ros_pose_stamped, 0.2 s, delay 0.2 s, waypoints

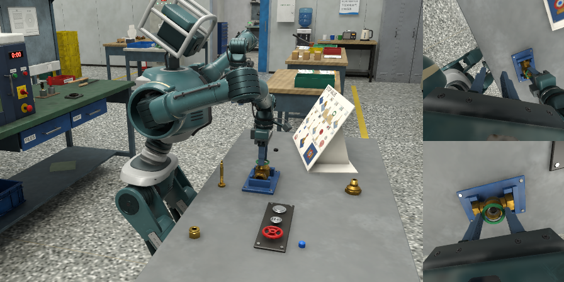R 356 2 910, 0 0 -100, 0 -100 0, 49. L 225 157 1082, -1 1 -100, 82 -58 -1, 32. Base. Camera 557 -1316 1434, -27 91 -32, 96 28 -1
right_pose: {position: {x: 0.3560, y: 0.0021, z: 0.9104}, orientation: {x: 1.000, y: 0.001, z: -0.002, w: 0.002}}
right_gripper: {position: 0.0490}
left_pose: {position: {x: 0.2250, y: 0.1566, z: 1.0817}, orientation: {x: -0.887, y: -0.461, z: 0.002, w: 0.004}}
left_gripper: {position: 0.0325}
base: {forward: 0.0000, left: 0.0000, turn_left: 0.000}

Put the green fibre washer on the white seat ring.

right_pose: {position: {x: 0.3556, y: 0.0019, z: 0.8945}, orientation: {x: 1.000, y: 0.002, z: -0.004, w: 0.004}}
right_gripper: {position: 0.0436}
left_pose: {position: {x: 0.2250, y: 0.1566, z: 1.0817}, orientation: {x: -0.888, y: -0.460, z: 0.002, w: 0.006}}
base: {forward: -0.0004, left: -0.0002, turn_left: 0.000}
